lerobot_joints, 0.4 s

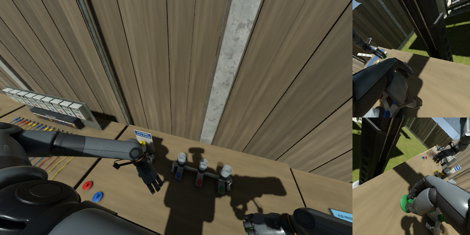R joints 50 96 -104 130 116 -24 -91, 255 -275 138, 1 0 -100, -13 99 0, 8, tips 16 36 124, 25 61 124, 6 60 125, -13 55 120. L joints 32 86 -71 132 102 -48 -81, 286 211 170, 0 0 -100, 46 89 0, 67, tips 17 -5 124, 27 -88 125, 6 -89 125, -16 -88 121. Torso joints 874. Base. Camera 129 24 814, 70 21 -68, 29 -96 0
{"right_j1.pos": 50.4, "right_j2.pos": 96.2, "right_j3.pos": -103.9, "right_j4.pos": 130.4, "right_j5.pos": 116.1, "right_j6.pos": -24.4, "right_j7.pos": -91.3, "right_grip.pos": 8, "right_thumb_x.pos": 16.5, "right_thumb_y.pos": 36.4, "right_thumb_z.pos": 123.6, "right_index_x.pos": 24.8, "right_index_y.pos": 61.1, "right_index_z.pos": 124.2, "right_middle_x.pos": 5.6, "right_middle_y.pos": 59.8, "right_middle_z.pos": 124.5, "right_ring_x.pos": -13.3, "right_ring_y.pos": 55.5, "right_ring_z.pos": 120.4, "left_j1.pos": 31.7, "left_j2.pos": 86.1, "left_j3.pos": -71.1, "left_j4.pos": 132.2, "left_j5.pos": 101.6, "left_j6.pos": -47.7, "left_j7.pos": -81.3, "left_grip.pos": 70, "left_thumb_x.pos": 16.7, "left_thumb_y.pos": -5.0, "left_thumb_z.pos": 123.7, "left_index_x.pos": 27.3, "left_index_y.pos": -87.9, "left_index_z.pos": 124.8, "left_middle_x.pos": 5.6, "left_middle_y.pos": -88.7, "left_middle_z.pos": 125.0, "left_ring_x.pos": -16.2, "left_ring_y.pos": -87.8, "left_ring_z.pos": 121.1, "t1.pos": 873.9, "forward.pos": 0.0, "left.pos": 0.0, "turn_left.pos": 0.0}

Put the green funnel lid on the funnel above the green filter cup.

{"right_j1.pos": 62.3, "right_j2.pos": 93.2, "right_j3.pos": -102.1, "right_j4.pos": 130.7, "right_j5.pos": 114.8, "right_j6.pos": -29.0, "right_j7.pos": -75.3, "right_grip.pos": 0, "right_thumb_x.pos": 17.8, "right_thumb_y.pos": 43.8, "right_thumb_z.pos": 120.8, "right_index_x.pos": 24.8, "right_index_y.pos": 56.6, "right_index_z.pos": 122.8, "right_middle_x.pos": 5.6, "right_middle_y.pos": 56.7, "right_middle_z.pos": 123.5, "right_ring_x.pos": -13.3, "right_ring_y.pos": 55.6, "right_ring_z.pos": 120.4, "left_j1.pos": 22.6, "left_j2.pos": 98.5, "left_j3.pos": -71.7, "left_j4.pos": 128.9, "left_j5.pos": 115.3, "left_j6.pos": -39.8, "left_j7.pos": -100.1, "left_grip.pos": 70, "left_thumb_x.pos": 17.3, "left_thumb_y.pos": -4.4, "left_thumb_z.pos": 123.7, "left_index_x.pos": 26.9, "left_index_y.pos": -87.3, "left_index_z.pos": 124.7, "left_middle_x.pos": 5.6, "left_middle_y.pos": -88.5, "left_middle_z.pos": 124.9, "left_ring_x.pos": -16.5, "left_ring_y.pos": -87.9, "left_ring_z.pos": 121.2, "t1.pos": 871.3, "forward.pos": 0.0, "left.pos": 0.0, "turn_left.pos": 0.0}
